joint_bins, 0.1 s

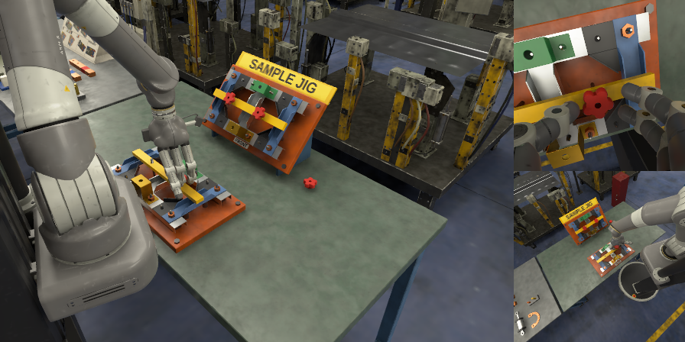R joints -98 28 -48 129 12 46 107, 293 295 120, 1 -14 -99, 5 -99 14, 50, tips 0 -38 176, 30 36 178, 0 35 178, -30 124 157. Torso joints 838. Base. Camera 105 -615 812, 35 72 -60, 90 -43 1

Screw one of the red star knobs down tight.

134 122 137 133 118 117 100 83 128 128 128 128 128 128 128 128 128 128 128 128 128 128 128 128
